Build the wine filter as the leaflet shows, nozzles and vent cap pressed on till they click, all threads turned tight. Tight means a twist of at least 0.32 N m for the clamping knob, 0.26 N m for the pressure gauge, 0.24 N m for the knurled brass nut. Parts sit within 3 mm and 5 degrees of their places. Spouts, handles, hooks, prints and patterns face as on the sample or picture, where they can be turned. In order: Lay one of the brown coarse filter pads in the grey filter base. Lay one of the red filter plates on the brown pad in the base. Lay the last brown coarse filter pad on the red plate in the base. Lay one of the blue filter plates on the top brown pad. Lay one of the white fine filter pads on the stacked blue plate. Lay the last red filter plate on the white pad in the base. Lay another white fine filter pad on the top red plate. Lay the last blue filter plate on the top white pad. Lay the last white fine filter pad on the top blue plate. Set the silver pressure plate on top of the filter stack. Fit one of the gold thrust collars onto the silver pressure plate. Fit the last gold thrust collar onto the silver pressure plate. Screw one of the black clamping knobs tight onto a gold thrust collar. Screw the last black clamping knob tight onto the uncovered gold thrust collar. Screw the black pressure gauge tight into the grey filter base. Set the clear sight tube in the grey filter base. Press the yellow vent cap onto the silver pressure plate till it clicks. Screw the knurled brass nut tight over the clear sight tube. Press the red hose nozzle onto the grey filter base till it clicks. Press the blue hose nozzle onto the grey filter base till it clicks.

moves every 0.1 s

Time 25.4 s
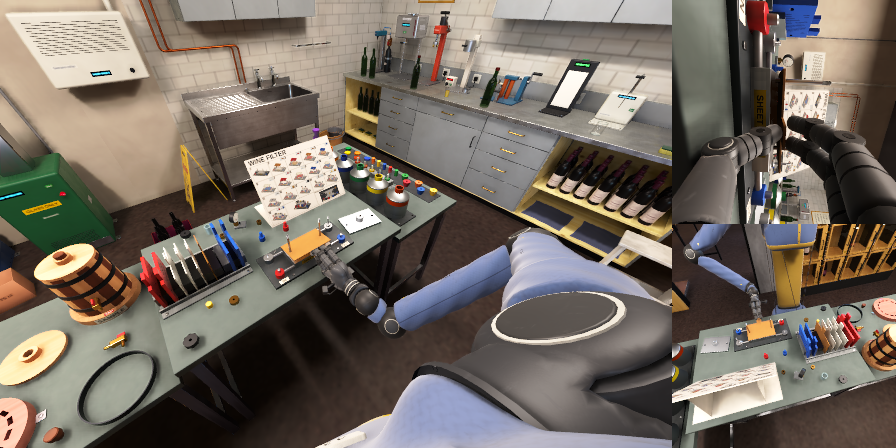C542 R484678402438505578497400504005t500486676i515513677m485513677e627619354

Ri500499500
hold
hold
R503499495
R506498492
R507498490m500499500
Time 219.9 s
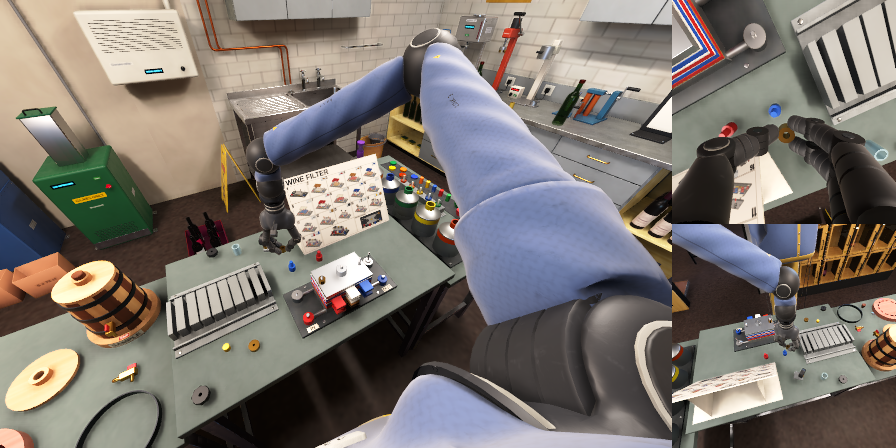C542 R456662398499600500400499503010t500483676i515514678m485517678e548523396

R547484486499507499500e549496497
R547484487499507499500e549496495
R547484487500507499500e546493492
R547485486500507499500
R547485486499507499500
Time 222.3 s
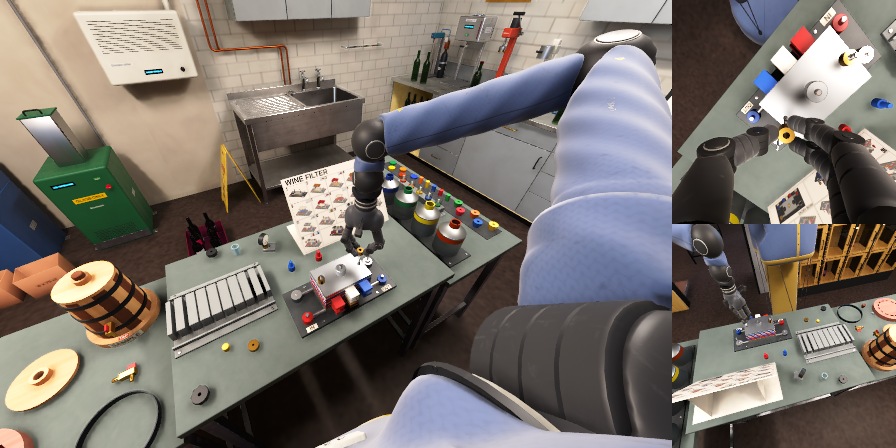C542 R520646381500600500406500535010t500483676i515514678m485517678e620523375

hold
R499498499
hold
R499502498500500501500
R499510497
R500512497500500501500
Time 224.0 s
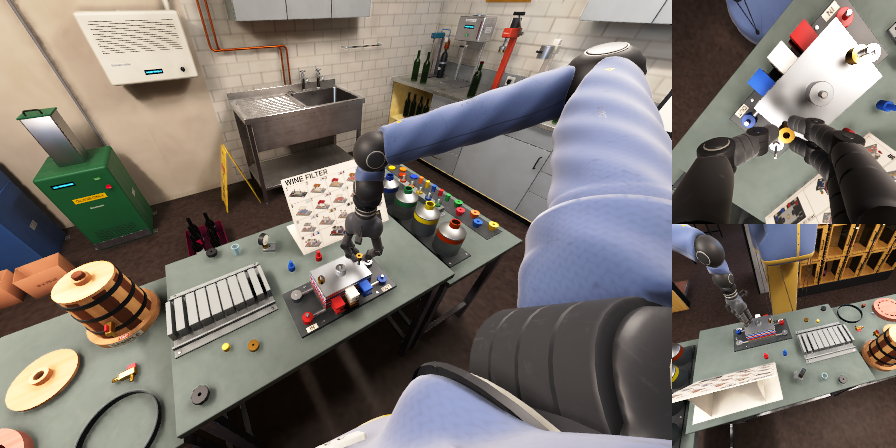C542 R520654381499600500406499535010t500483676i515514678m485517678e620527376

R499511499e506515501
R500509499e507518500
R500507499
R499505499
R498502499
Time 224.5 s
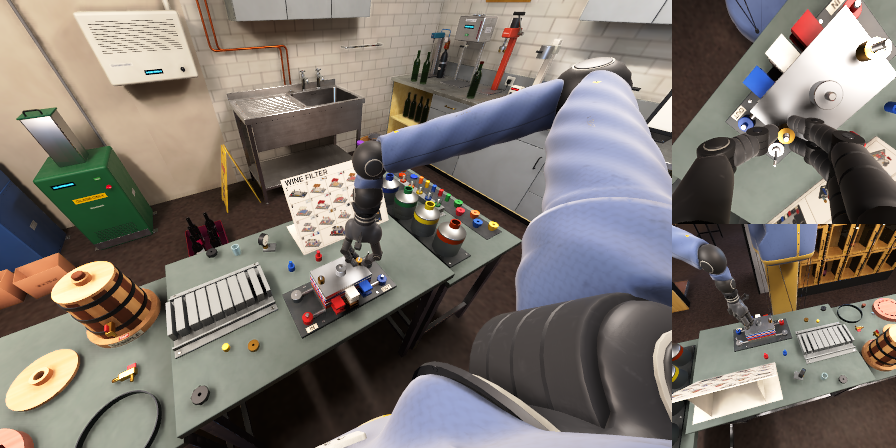C542 R520660381499600500406499535010t500482676i515513678m485517677e620533378

R499501499
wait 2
Rt500504499i500497499m500497499
Rt500501500i500499500m500499500
Rt500499500i500501500m500501500
R499499498500499501500t500498500i500502500m500502500
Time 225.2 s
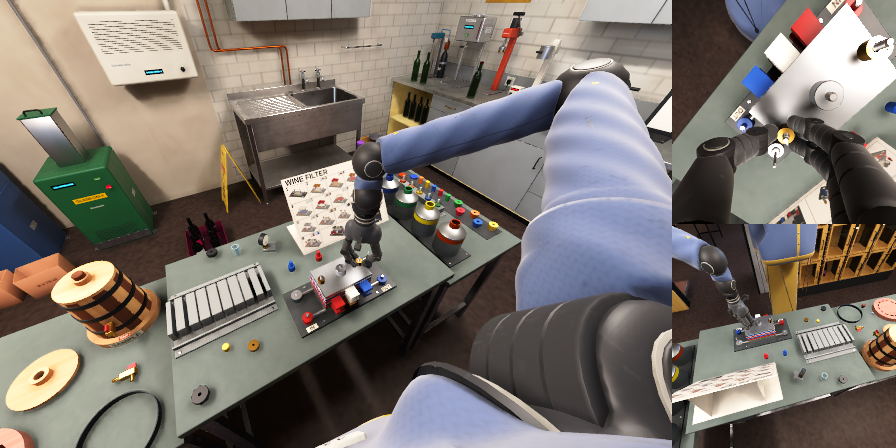C542 R520660381499600500406499535012t500481677i515514678m485517678e620533378

Rt500497500i500504500m500504500
Rt500496500i500505500m500505500
R500498499t500491500i500511500m500507500
R500498498500499500500t500490500i500509500
R500497498t500494500
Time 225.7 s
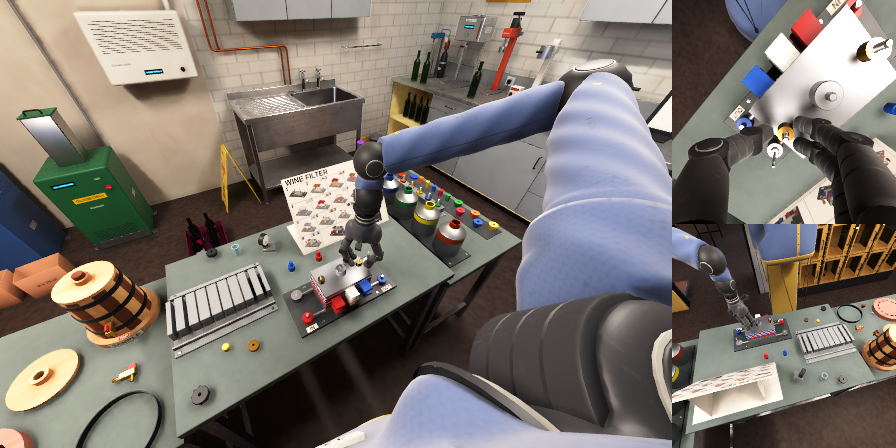C542 R520660381498600500406498534028t500473676i515523678m485524678e620533377

R500495498t500499500
R499486499t500502500
R499477499t500496500i500506500m500506500
R497473497501499499500t500491500i500510500m500510500
R493474495500497499500e495487500
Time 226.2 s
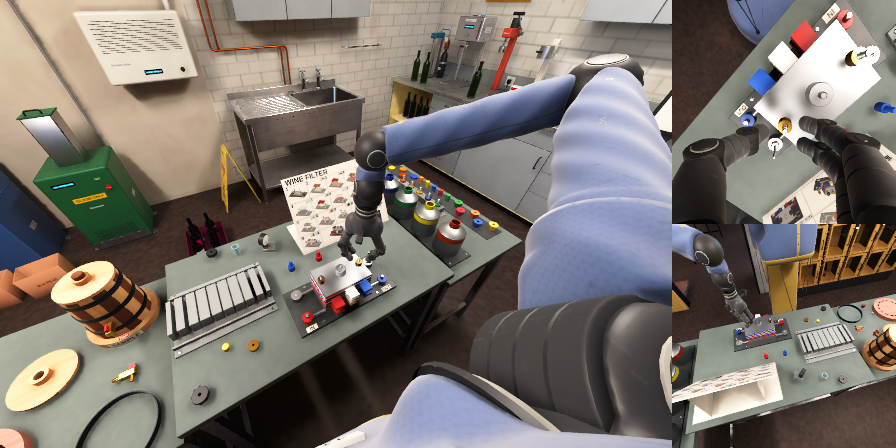C542 R519652381498600500406498533040t500468676i515530678m485530678e622530376

R480477489500494499500e482482507
R468482481500490498500e465482516
R460490474500487498500e456484520
R458498468500485499500e453490521
R460504465500484500500e452495519
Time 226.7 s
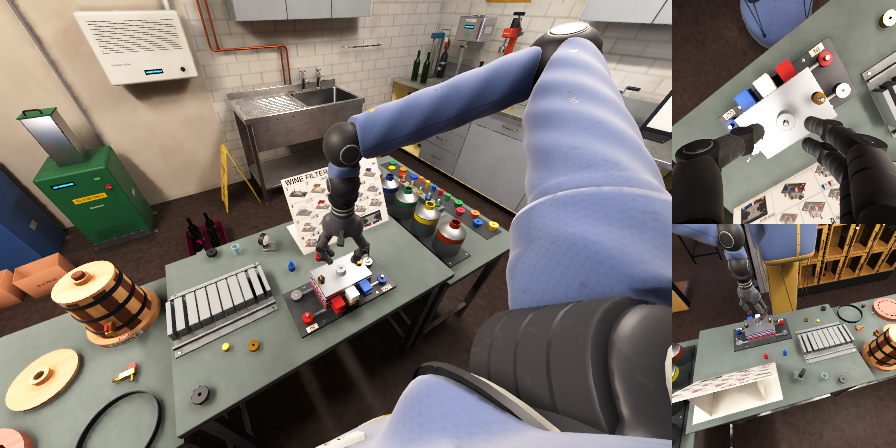C542 R502645370501600500401501513050t500463676i515535678m485535678e600520385

R461507465500484501500e451497517
R462509465499483501500e448500515
R461510465499483501500e446503514
R461511465500484500500e443504513
R461511465500484500500e443507511
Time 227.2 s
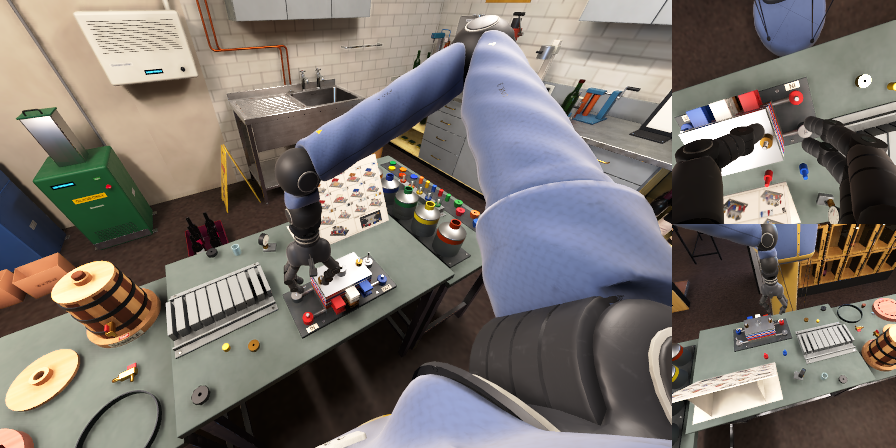C542 R480650351501600501402501481050t500463676i515536678m485535678e566519394

R461511465499483501500e443508506
R462512465499483501500
R462512466500484501500
R461512467500484501500e442511498
R460512466500483500500e440511495
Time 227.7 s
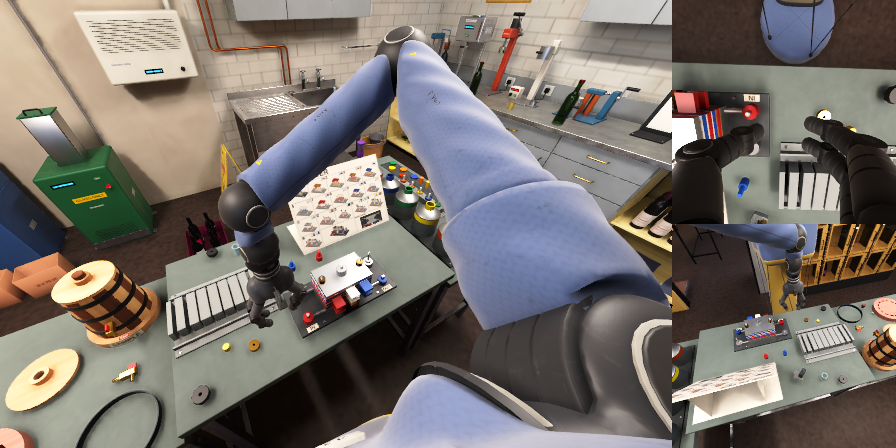C542 R459658333500600500413500451050t500463676i515536678m485535678e530523395

R461512466500483500500e442513492
R461513466500483501500e446514490
R461513467500483501500e447513487
R461512467500484501500e450513485
R461512466500484501500e451514483
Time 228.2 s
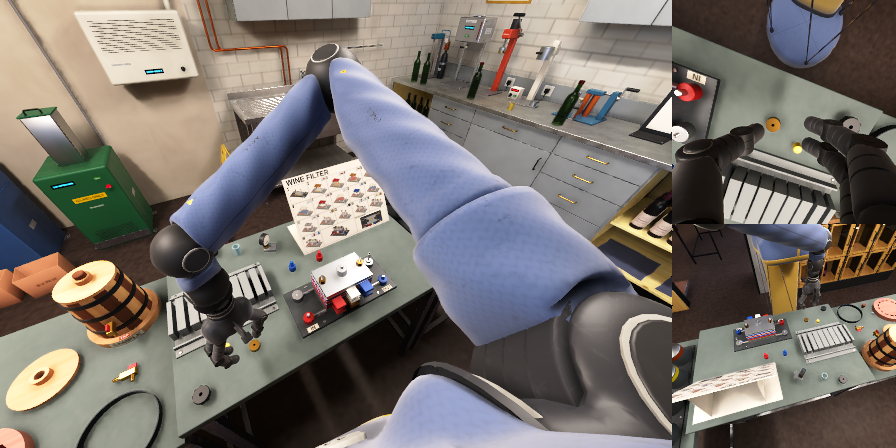C542 R437665315500600500434501425050t500463676i515536678m485535678e496529388

R462512466500483500500e451513480
R461513466500483500500e453513479
R462513467500484501500e458513478
R465512470500485501500e463512479
R476515479500490501500e475514486
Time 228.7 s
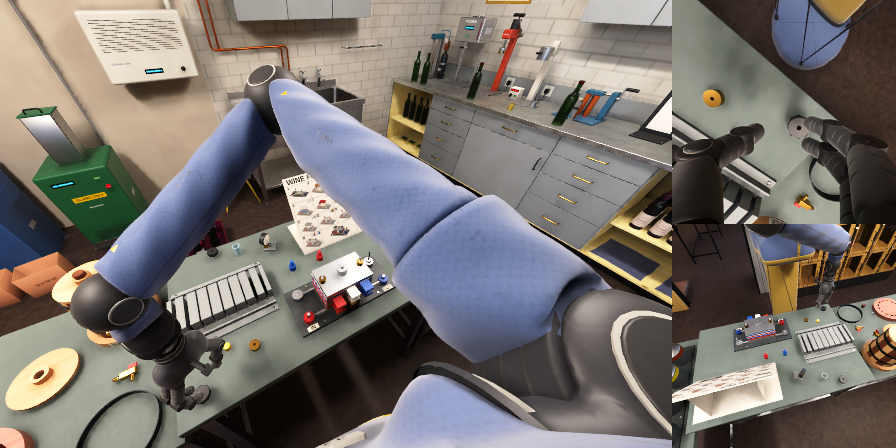C542 R416673297501600500460501408050t500463676i515536678m485535678e470536375

R487515488500495501500e487513493
R496510495
hold
hold
hold
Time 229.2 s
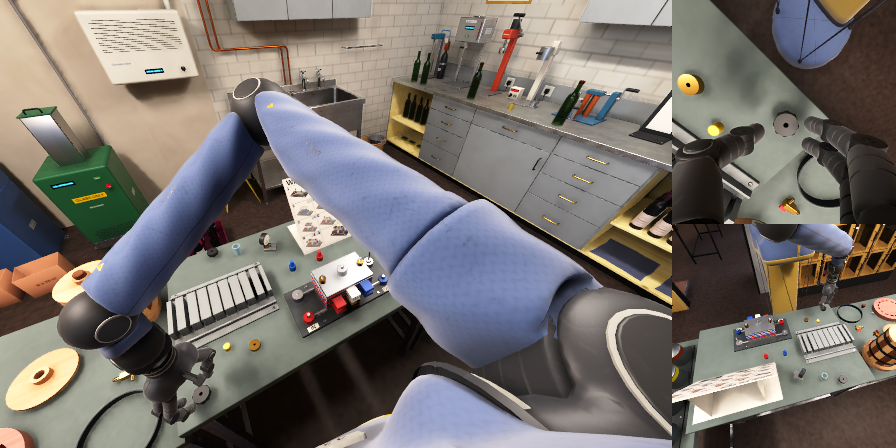C542 R413677295500600500464500407050t500463676i515536678m485535678e465539372

hold
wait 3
R500500499
hold
hold
hold
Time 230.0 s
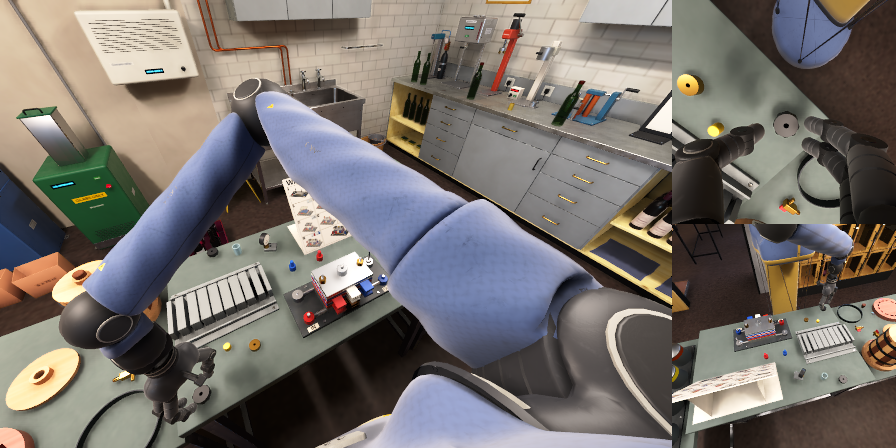C542 R413678295500600500464500407050t500463676i515536678m485535678e466539372

R499509499
R498519499
R498520498
R498515499
R499510498
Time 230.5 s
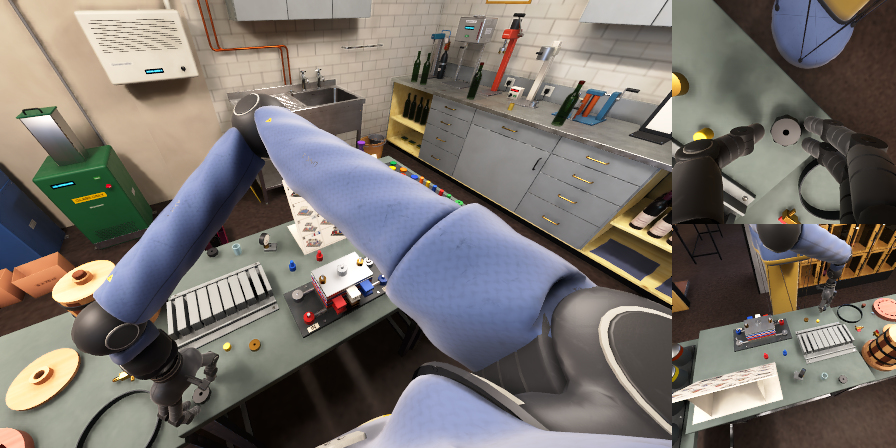C542 R412686295500600500464500407050t500463676i515536678m485535678e464546372

R500505498
R500502499
hold
hold
Rt500504500i500495500m500497500
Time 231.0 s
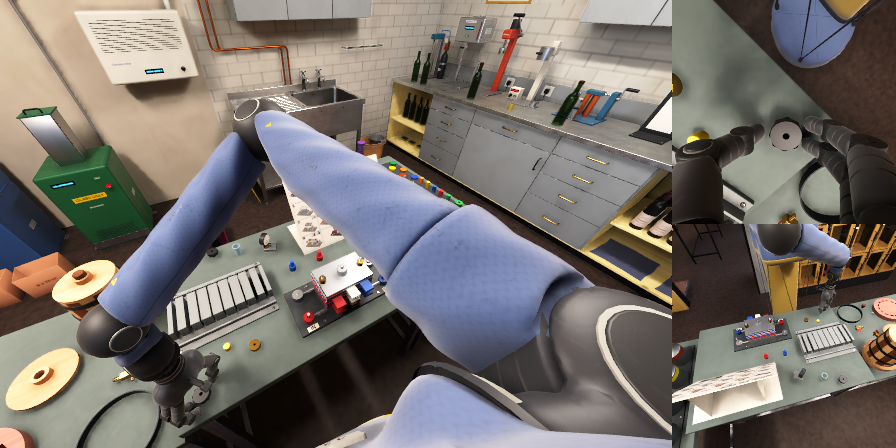C542 R412688295500600500464500407050t500463676i515535678m485535678e464548372

Rt500511500i500488500m500489500
Rt500511500i500488500
Rt500511500i500494500m500489500
Rt500499500m500496500
Rt500505498i500494498m500497499
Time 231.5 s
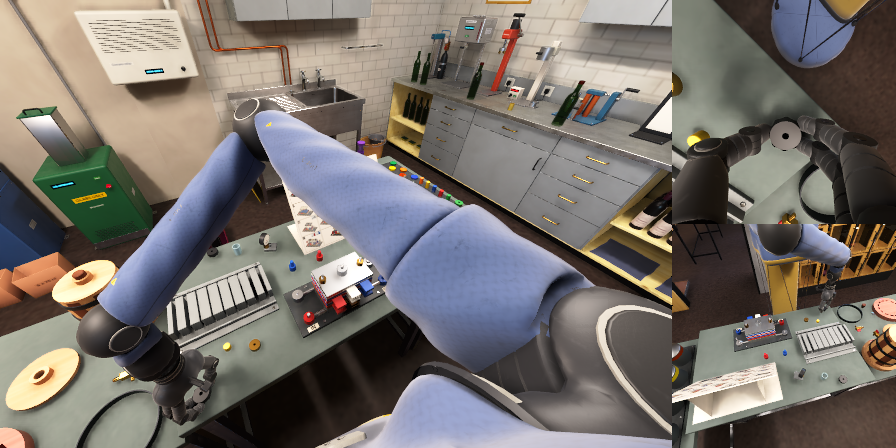C542 R412688295500600500464500407032t500472677i515526679m485526678e464548372

Rt500517494i500485495m500488496
Rt500529488i500477492m500480493
R499498499t500531486i500475490m500478491
R499491499t500530486i500474490m500477491
R500484499500499500500e503487501
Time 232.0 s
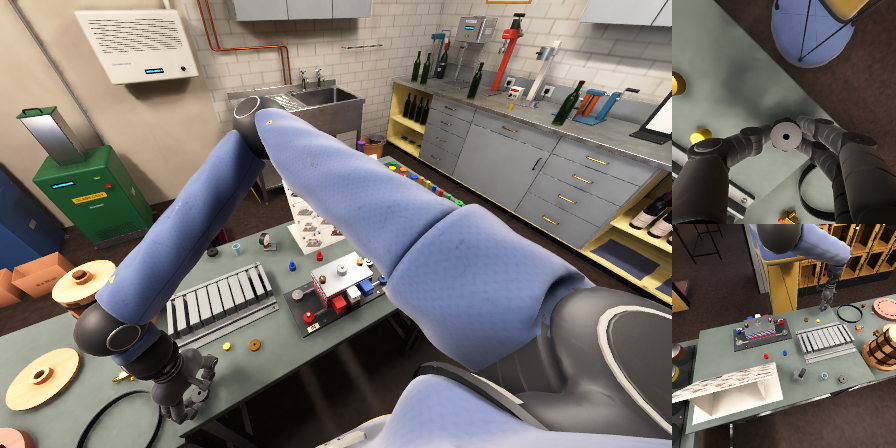C542 R412685295500600500465500406027t500475676i515525678m485525677e464547372

R503481501500498500500e505483502
R507481504500497500500
R514483512500493500500
R523484520500488499500
R529483526500485499500e536479521
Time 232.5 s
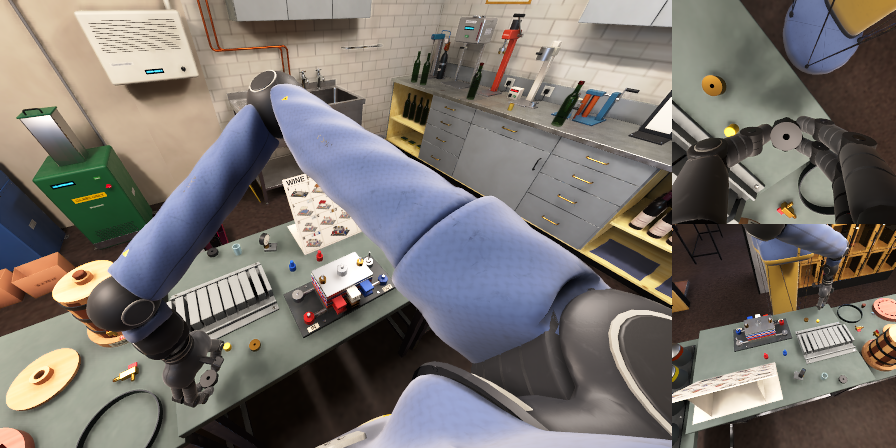C542 R420676302500600500479500402027t500475676i515525678m485525677e472537377

R533482528500483500500e541476521
R534482529500482500500e545477520
R533481529500482499500e547479519
R532481529500483499500e548479517
R532482529500483499500e550479516
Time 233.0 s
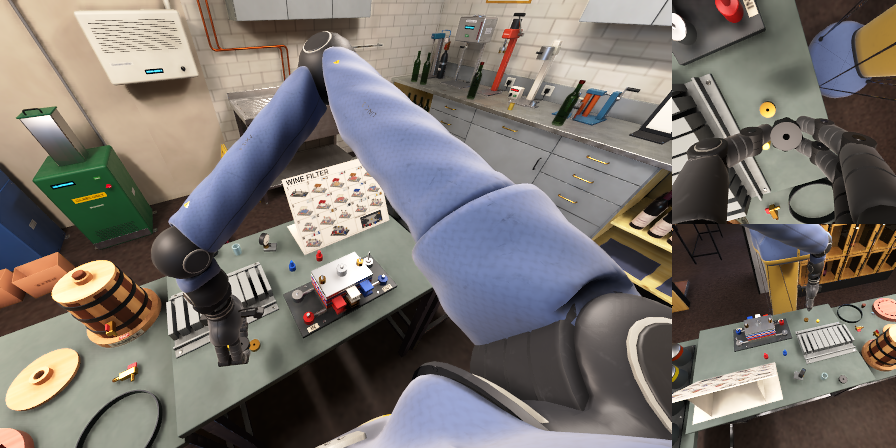C542 R439666319499600500513500401027t500475676i515525678m485525677e497524387

R533482529500483499500e551480513
R533481529500483499500e552481511
R533481529501482500500e554482509
R533482529501482500500e555482506
R532482529500483499500
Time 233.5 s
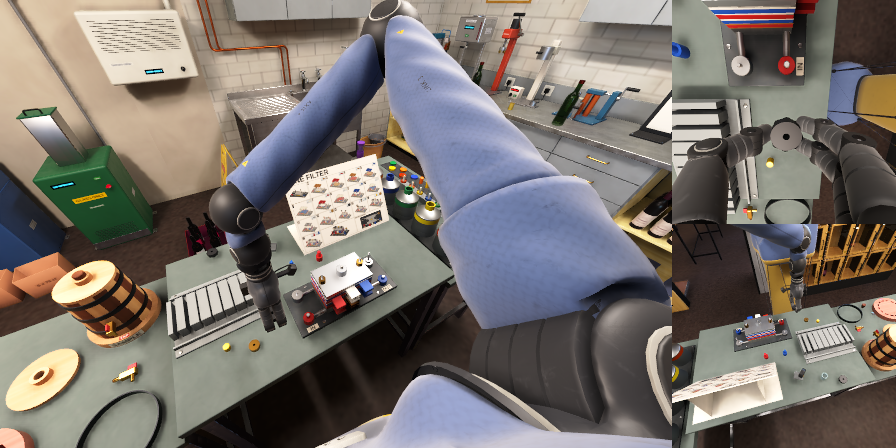C542 R458656336499600500546500411027t500475676i515525678m485525677e526513392

R532482529500483499500
R532483529500482499500
R533483529501482499500e556488497
R533484529501483499500e556488495
R532485528500483500500e557494493
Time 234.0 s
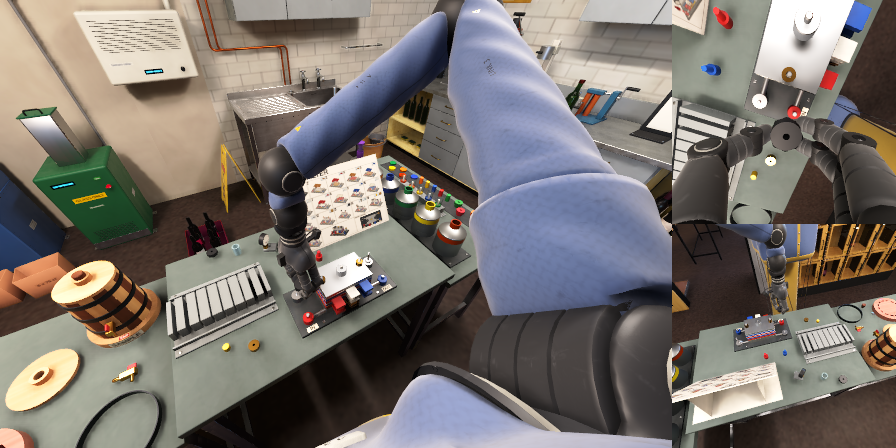C542 R476647353499600500573500431027t500475676i515525678m485525677e558506391

R532488528500483500500e553497491
R530492526501484499500e547502493
R521500519501488499500e537515499
R512506511501493499500e523524503
R505506504e511517503
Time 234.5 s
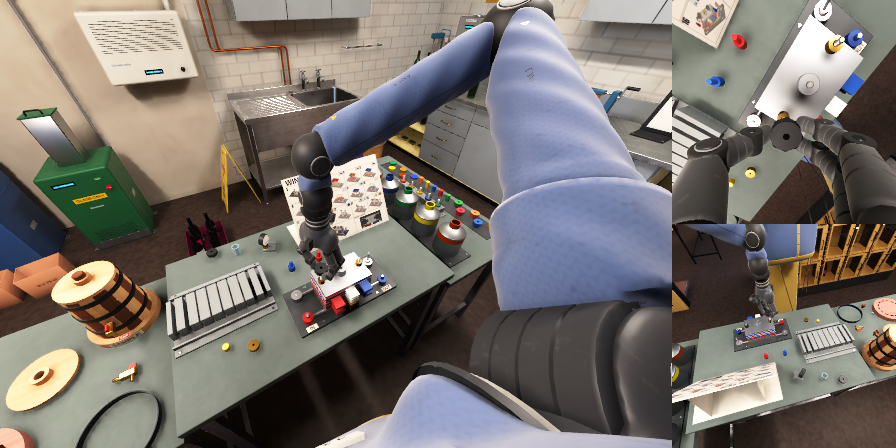C542 R488647364500600500586500449027t500475676i515525678m485525677e580510389

R500501500e506508502
Re504504501
hold
hold
R500499499500500500500
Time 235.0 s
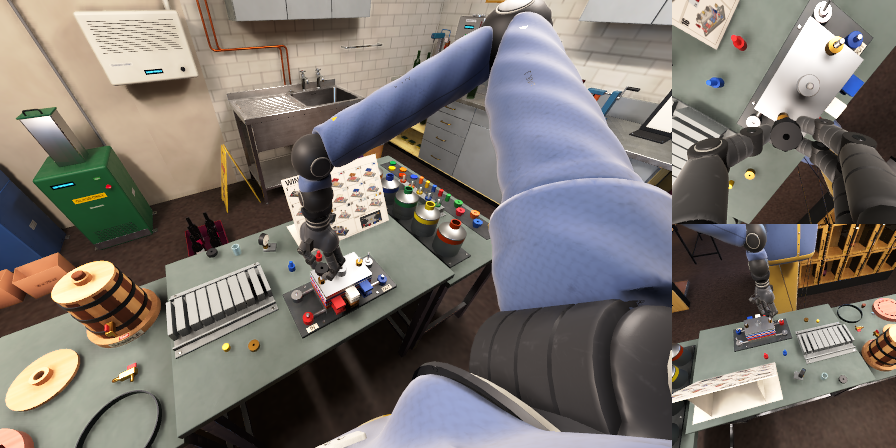C542 R488647364500600500586500449027t500475676i515525678m485525677e580512389

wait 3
Rt500529487m500476490
R499498498
hold
R499498498
hold
hold
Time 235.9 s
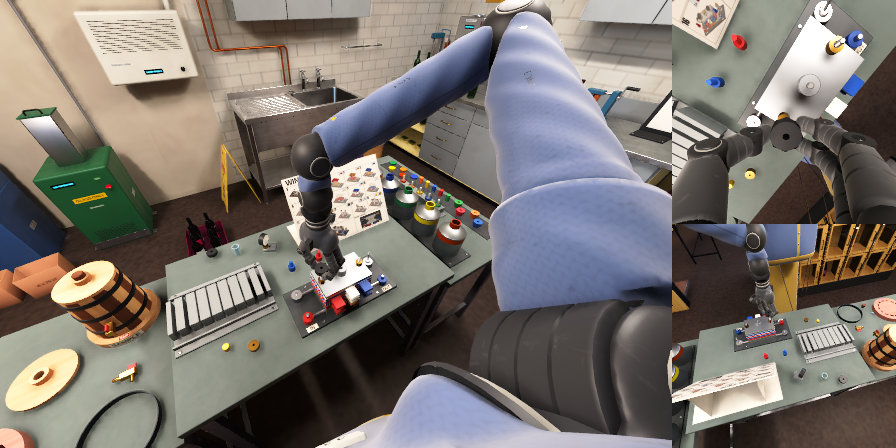C542 R488647364500600500586500449027t500475676i515524678m485524677e580512389

R498504498500500499500
R498510498499500499500
R498508499499500499500
R499504500
R499501500
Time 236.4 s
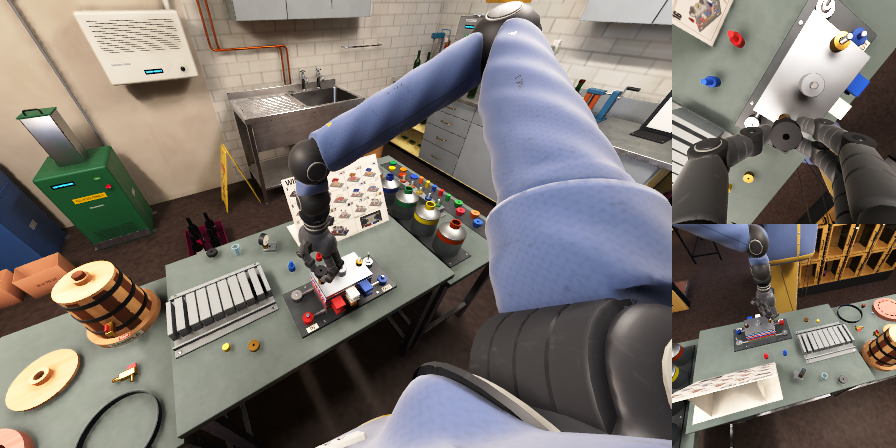C542 R488651364502600499586498449027t500475676i515524678m485524677e578514390

R499501499e505510502
R499502499e507515503
R500503499e508517503
R500503499
R499502499
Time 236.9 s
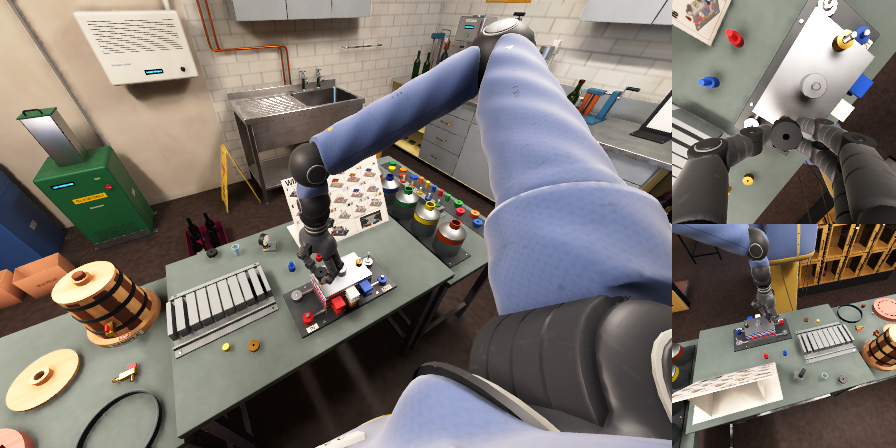C542 R488653364502600499586498449027t500475676i515524678m485524677e579520392

R499501498
hold
hold
hold
hold
R499501499
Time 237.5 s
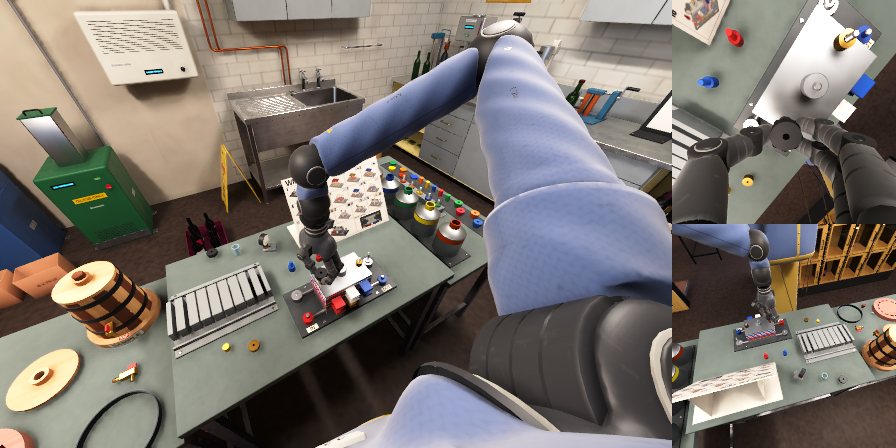C542 R488654364502600499586498449027t500475676i515524678m485524677e579520392

R499504499
R499504498
R500499499
R499498499
hold
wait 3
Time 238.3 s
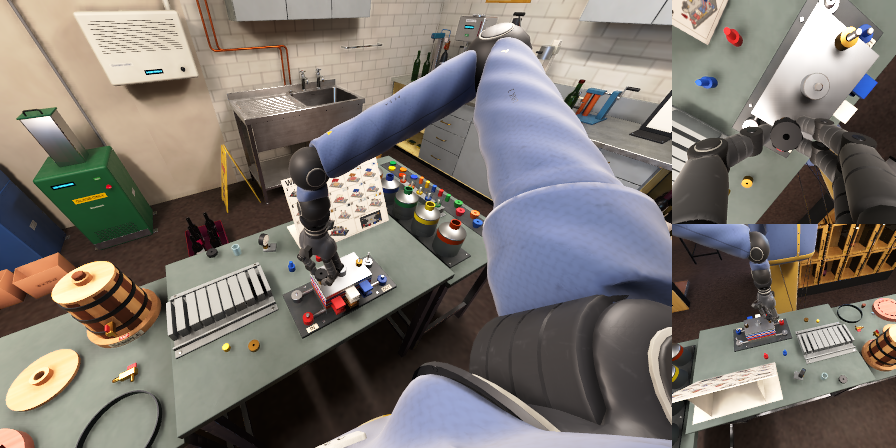C542 R488655365502600499586498449027t500475676i515525678m485524677e578521392

R499499498500503500500
R499499498501520501500t500524491i500478493m500480493
R500498498502537501500t500518494i500483495m500484495
R500499498501545501500t500514496i500486496m500487496e508505499
R500499498500547501500t500512497i500488497m500490497
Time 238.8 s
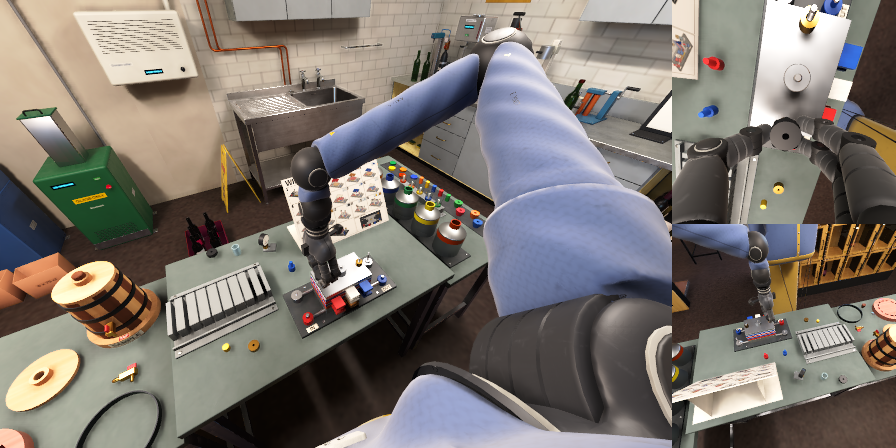C542 R488655364500600500554500416028t500474676i515524678m485524677e580523392

R500499498500538500500t500507498i500494498m500494498
R500499498500519500500t500501499i500499500m500499500
R499499498t500500499i500501500m500501500
Rt500499500i500503500m500503500
Rt500498500i500504500m500504500
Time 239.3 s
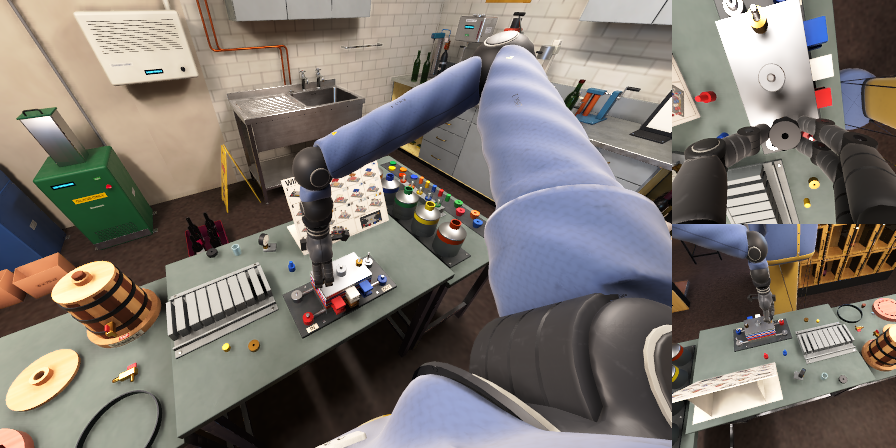C542 R488655364500600500522500402033t500471676i515527678m485526678e582524392

Rt500494500i500508500m500507500
Rt500493500
Rt500495500
Rt500498500
Rm500501500
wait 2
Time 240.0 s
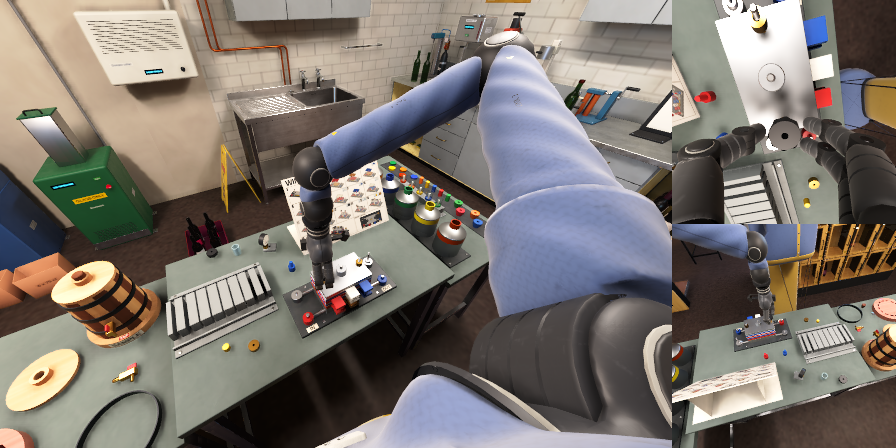C542 R488655364500600500522500402046t500465677i515534679m485533678e582524392

R505498495500497500500
R516496488500491500500e518500495
R523496483501486500500e522498493
R523497483500484500500
R517498483500484500500t500508499
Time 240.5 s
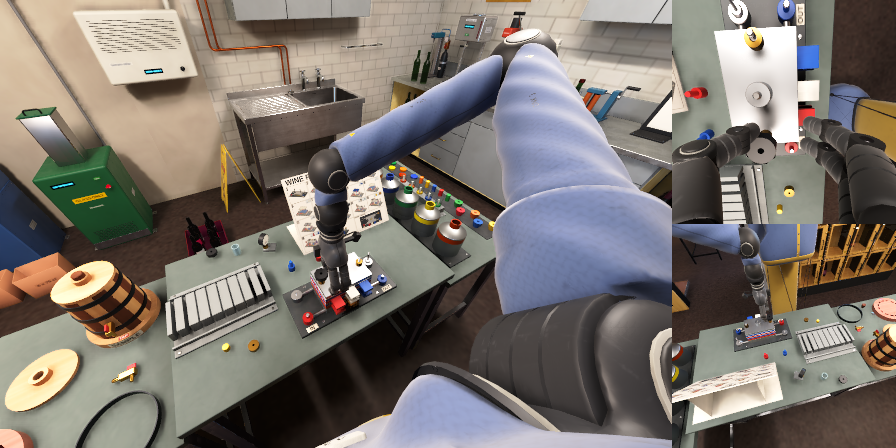C542 R498654359500600500541500409055t500457678i515534679m485533678e589523389

R508499480500484500500t500511499
R499499479500483499500t500511498
R490498482500482499500t500506499
R486499488500483500500i500499500e486498504
R484500494500483500500t500498501
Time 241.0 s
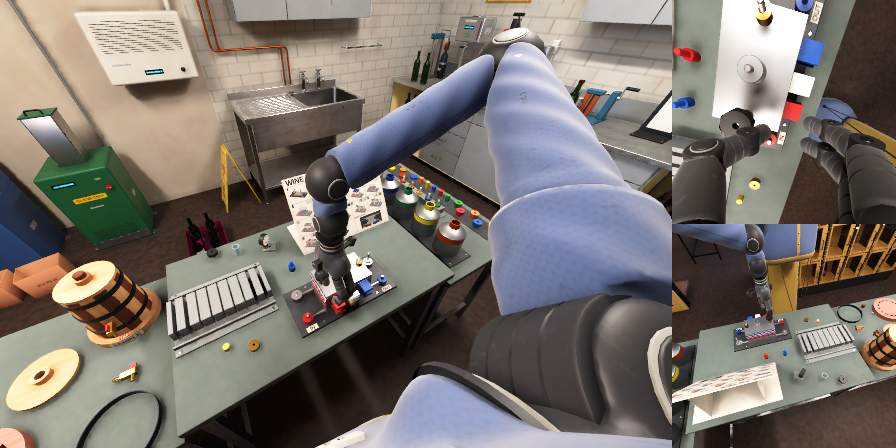C542 R496654351500600501567501426039t500472675i515534679m485533678e585523391

R485500500499484500500t500496501
R485500506499487500500t500494501
R487499512500491500500t500494501
R490499516t500493501
R496499519501499500500t500492501
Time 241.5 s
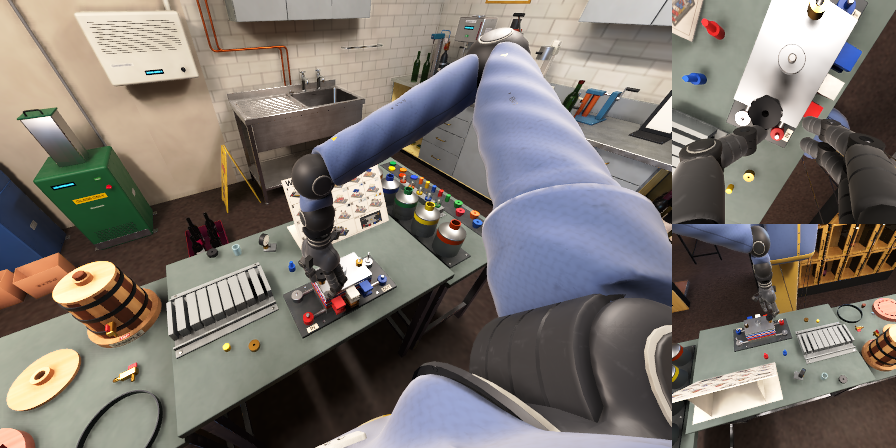C542 R489654357500600500580500440046t500464677i515533678m485533678e579523393

R504500521t500495501e517500496
R511500518
R517499513t500503500
R519499506500501500500t500505499
R519499499t500508499
